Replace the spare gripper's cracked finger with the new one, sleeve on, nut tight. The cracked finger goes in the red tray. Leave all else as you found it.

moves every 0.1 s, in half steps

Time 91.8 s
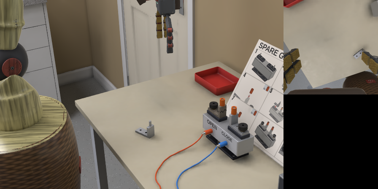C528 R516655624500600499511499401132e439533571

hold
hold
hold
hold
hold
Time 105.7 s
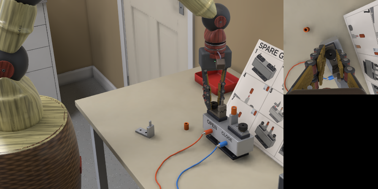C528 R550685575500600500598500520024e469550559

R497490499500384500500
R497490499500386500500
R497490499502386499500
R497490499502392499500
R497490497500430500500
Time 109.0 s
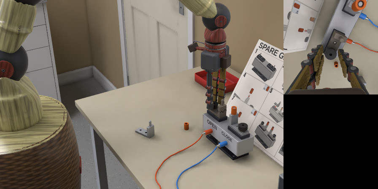C528 R550685575500600500440500420035e469551559

R497498497500614500500
R499496496500614500500
R499496498500614500500
R497496499500616500500
R497498499500616500500
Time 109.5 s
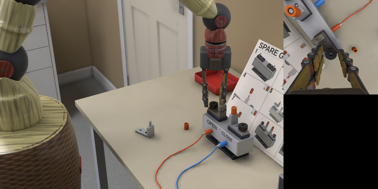C528 R550685575500600500402500521035e469551559

R497496499500614500500
R497496499500606500500
R497496497500568500500
R499498496500528500500
hold
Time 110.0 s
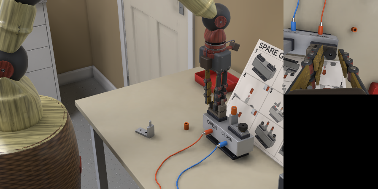C528 R550685575500600501440499580035e469551559

hold
R497496499499498498486
hold
R497496499500496500500
hold
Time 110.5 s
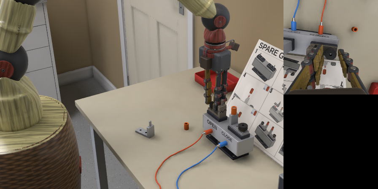C528 R550685575500600500439500580035e469550559

R499496498500492500500
R497496499500480500500
R497496499500446500500
R497496497500410500500
R497494497500390500500
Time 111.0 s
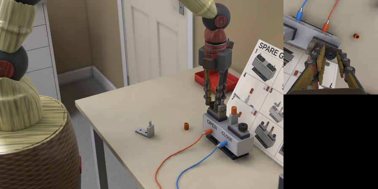C528 R550685576500600500420500560025e469551559

R497494497502386499494
R499494496502386499500
R499494496502386499500
R499494496500386500500
R499494498500386500500
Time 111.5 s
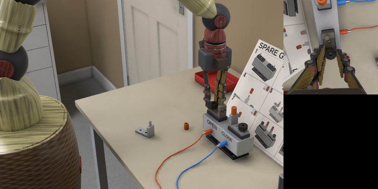C528 R550685575500600500411500454025e469551559

R499494498500384500500
R499494498502384499500
R499494498502386499500
R499492498502386499500
R499492498502386499500
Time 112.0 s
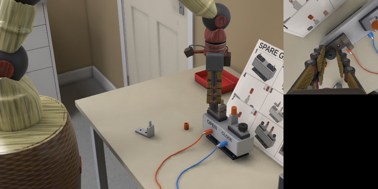C528 R550685575500600500494500400025e469551559

R499492498502386499500
R497492499502386499500
R497492499502386499500
R497492499502386499500
R497492499502386499500
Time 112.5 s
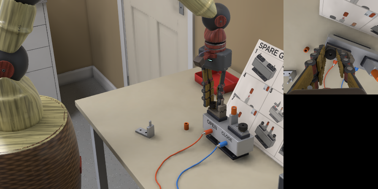C528 R550685575500600499582500443025e469550559

R497492499502386499500
R497492499502386499500
R497490499500386500500
R497490499500386500500
R497490499500384500500
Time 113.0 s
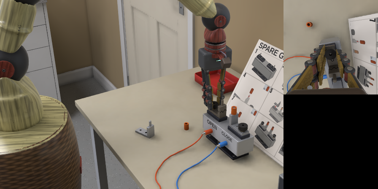C528 R550685575500600500595500531025e468550559

R497490499500384500500
R497490499501386502500
R497490499501394502500
R497490497500432500500
R497490497502472499500
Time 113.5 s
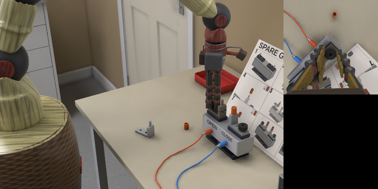C528 R550685576500600500528500596025e469550559

hold
hold
R497492497500502500510
R497492497500502500509e518502505
R497494497500506500500e514504504
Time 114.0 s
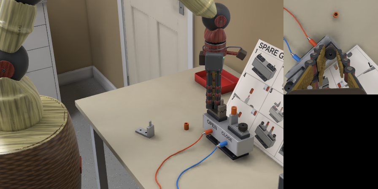C528 R550685576500600500523500597025e469550559

R497496497500516500500e514506504
R497496497500552500500
R497500499500590500500
R497500499500610500500
R497498499501614502500
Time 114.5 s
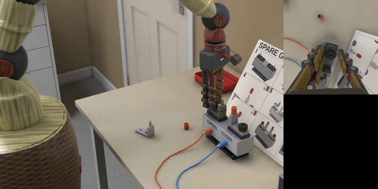C528 R550685575501600500571500571034e469550559

R497498499501616502500
R499498496498616501500
R497496497498614501500
R497496499500614500500
R497496499500614500500
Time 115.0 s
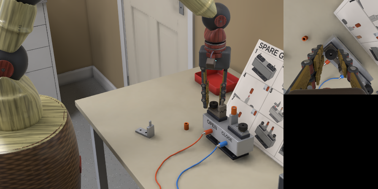C528 R550685575500600500597500475034e469550559

R499496498500616500500
R499496498500616500500
R499496498500614500500
R497496497500614500500
R497496497500614500500
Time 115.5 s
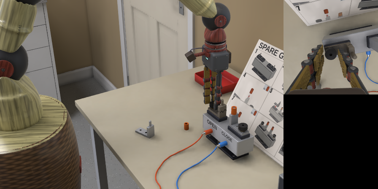C528 R550685575500600500518500402034e469550559

R497498497500616500500
R497498499500616500500
R497496499500614500500
R497496499500614500500
R497496499500614500500
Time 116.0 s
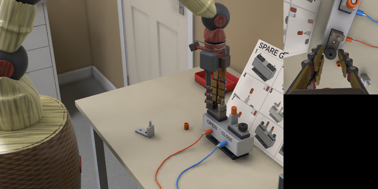C528 R550685575500600500425500434034e469550559

R499496498500614500500
R499496498500614500500
R497496497500616500500
R497498497500616500500
R497496499500616500500
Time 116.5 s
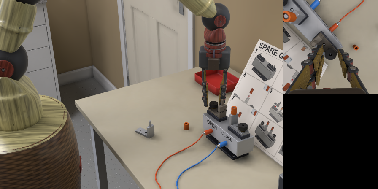C528 R550685575500600500402500521034e469550559

R497496499500614500500
R499496498500606500500
R499498498500568500500
R499498498500528500500
R497496499
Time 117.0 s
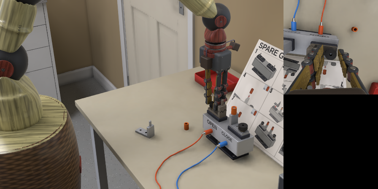C528 R550685575500600500441500580034e469550559

hold
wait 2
R499496498500498500487
hold
R497496499500498500500
R497498497500496500500
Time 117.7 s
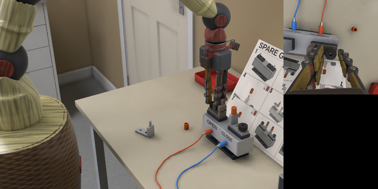C528 R550685576500600500440500580034e469550559

R497498497500492500500
R499496496502482499500
R499496496502446499500
R499496496500410500494
R499496498500390500500
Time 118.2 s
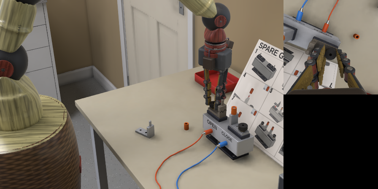C528 R550685575500600500415500552025e469550559

R499496498500386500500
R499496498502386499500
R499496498502386499500
R499496498502386499500
R499494498502384499500
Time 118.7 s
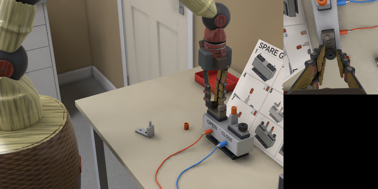C528 R550685575500600500411500454025e469550559

R497494499502384499500
R497494499502386499500
R497494499502386499500
R497494499502386499500
R497494499502386499500
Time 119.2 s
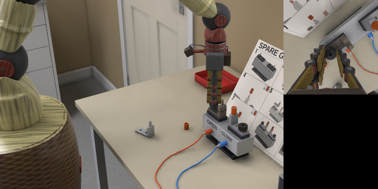C528 R550685575500600500494500400025e469550559

R497494499502386499500
R497494499502386499500
R497494499502386499500
R497492499503386501500
R497492499501386502500
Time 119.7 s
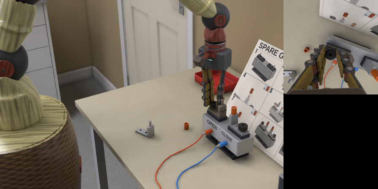C528 R550685575500600500582500443025e469550559

R497492499500386500500
R497492499502386499500
R497492497502384499500
R497492497500384500500
R497492497500386500500
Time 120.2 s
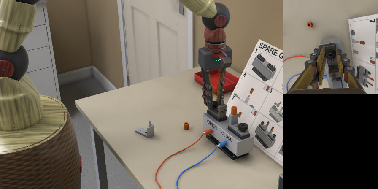C528 R550685575500600500591500541025e469550559

R497492497500386500500
R497492497500386500500
R497492497500394500500
R497492497500432500500
R497492497500472500500
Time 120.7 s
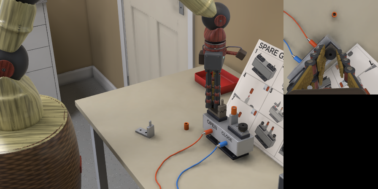C528 R550685576500600500528500596025e469550559

hold
hold
R497492497500502500510
R497494497500502500509
R497496497500506500500
R497496497500516500500
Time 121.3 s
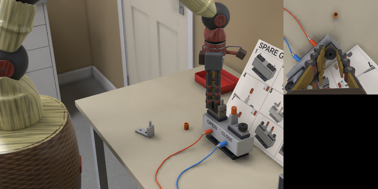C528 R550685576500600500525500597025e469550559

R497498497500552500500
R499498496500592500500
R499500498500612500500
R499498498500616500500
R497498499500614500500
